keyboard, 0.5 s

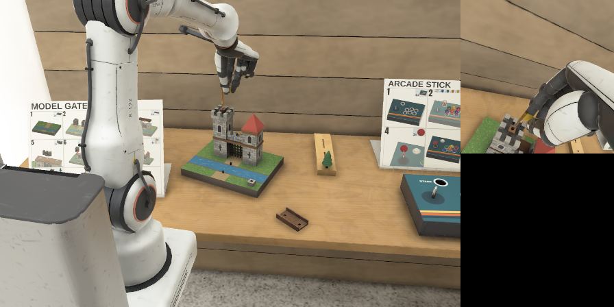R -13 510 1225, -9 99 13, 47 -7 88, 0, tips 21 56 176, 33 75 177, 9 75 177, -14 61 80, -31 59 72. Base. Camera 794, -1 53 85, 100 1 0

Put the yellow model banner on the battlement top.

> f11 s1
